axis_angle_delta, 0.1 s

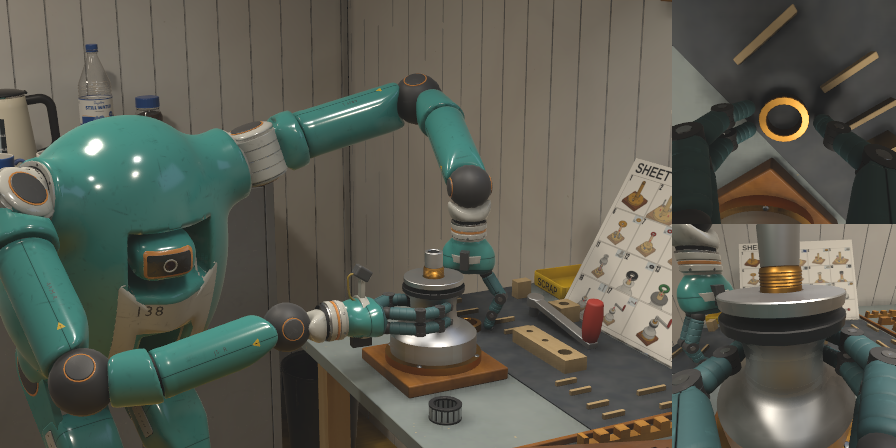R 540 212 103, 37 93 -1, 93 -37 1, 64, tips 0 -41 145, 12 40 146, -12 40 146. L 471 379 21, -1 1 -100, 86 51 0, 55, tips 0 37 145, 12 -35 146, -12 -35 146. Base. Camera 1582 -924 659, -72 65 -26, 67 74 -2

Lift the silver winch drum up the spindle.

right position: 0.0 -0.1 0.0; rotation: -0.13 -0.40 0.91 0.1; gripper: 4.9; thumb: 0.0 3.5 -1.0; index: 0.0 -2.9 -0.6; middle: 0.0 -2.9 -0.6
left position: 0.0 0.0 0.0; gripper: 6.3; thumb: 0.0 0.4 0.0; index: 0.0 -0.4 0.0; middle: 0.0 -0.5 0.0
base: 0.0 0.0 0.0
